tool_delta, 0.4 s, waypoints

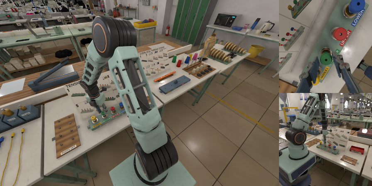R -276 621 417, -1 100 1, 97 1 -22, 39. Base. Camera 725, 0 71 70, 100 0 0

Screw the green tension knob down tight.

R500500501500500390500 B500500500
